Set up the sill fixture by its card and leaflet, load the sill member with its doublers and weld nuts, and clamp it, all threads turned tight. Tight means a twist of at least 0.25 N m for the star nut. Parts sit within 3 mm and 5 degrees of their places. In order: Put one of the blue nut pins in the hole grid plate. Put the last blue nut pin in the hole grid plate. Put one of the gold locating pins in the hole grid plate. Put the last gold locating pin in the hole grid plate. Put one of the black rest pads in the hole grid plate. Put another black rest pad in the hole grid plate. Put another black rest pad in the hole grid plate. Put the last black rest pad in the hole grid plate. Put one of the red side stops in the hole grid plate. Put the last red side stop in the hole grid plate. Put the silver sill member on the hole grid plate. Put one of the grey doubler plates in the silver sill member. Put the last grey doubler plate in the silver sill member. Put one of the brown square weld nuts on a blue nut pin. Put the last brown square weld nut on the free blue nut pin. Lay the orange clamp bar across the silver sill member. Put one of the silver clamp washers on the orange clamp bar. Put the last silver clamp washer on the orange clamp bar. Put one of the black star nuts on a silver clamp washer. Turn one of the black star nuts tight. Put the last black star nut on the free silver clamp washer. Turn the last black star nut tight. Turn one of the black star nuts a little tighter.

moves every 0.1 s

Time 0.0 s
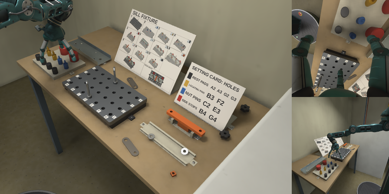C542 R400658509499600500581500559148t500416653i573542653m427542653e393580460

hold
R503501501501499500500
R513503503504498499500
R531506506509495497500
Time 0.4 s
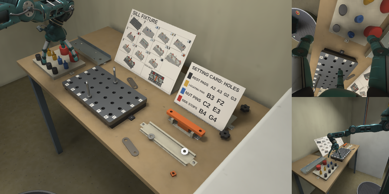C542 R403659510500600504579497561148t500416653i573542653m427542653e394581460

R551507508513491494500
R567508507516487492500e525524485
R576507502516485490500e527527480
R576504496515484488500
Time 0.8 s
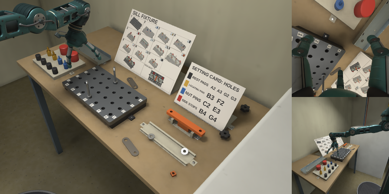C542 R431661512509596527565474571148t500416653i573542653m427542653e404589454

R569501491512485488500
R556501488508487489500
R539500490505491492500
R520500494502495495500
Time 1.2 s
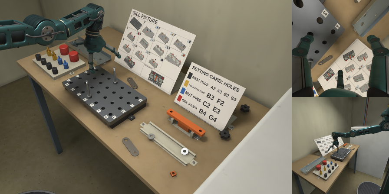C542 R452661508515591539548458577148t500416653i573542653m427542653e413596446

hold
hold
hold
hold
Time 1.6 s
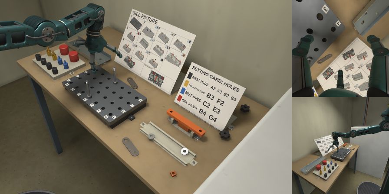C542 R453661508516590540547458578148t500416653i573542653m427542653e413597446

hold
R500498500e500497500
R500491500e500491499
R500483500e500485499
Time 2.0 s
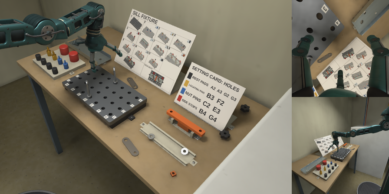C542 R453659508517590540547457577148t500416653i573542653m427542653e413595446

R500477500e500483499
R500479499e500484499
R500481499e500483499
R500482500e500481499
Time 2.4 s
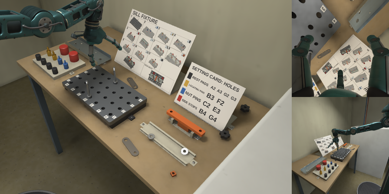C542 R453650508517590540547458577148t500416653i573542653m427542653e413588446

R500482501e500481500
R500483500e500483500
R499484500e500483499
R500483500e500482499
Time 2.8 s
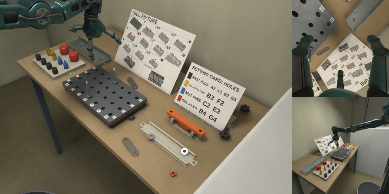C542 R453642508517590540547458577148t500416653i573542653m427542653e413580446

R500483500e500482500
R500483500e500483499
R500483500e500482499
R500483500e500482499
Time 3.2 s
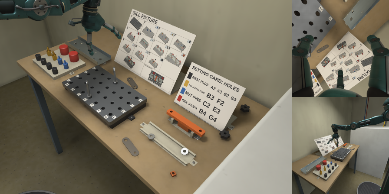C542 R453635508517590540547458577148t500416653i573542653m427542653e413573446

R500484500e500482500
R500490500e500482500
R500496500e500487499
hold
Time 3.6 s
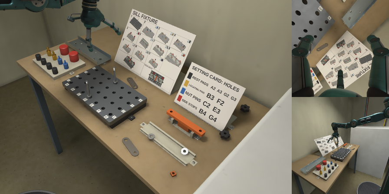C542 R453631508517590540547457577148t500416653i573542653m427542653e413566446

hold
hold
hold
B500500501
B502500507
